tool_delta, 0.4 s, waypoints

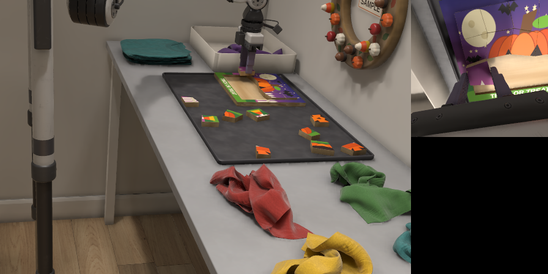R 196 608 1953, 0 100 0, 31 0 -95, 43. Base. Camera 663, 4 41 91, 99 -11 0

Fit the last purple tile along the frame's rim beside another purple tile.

R494501507500500500492 B499500500
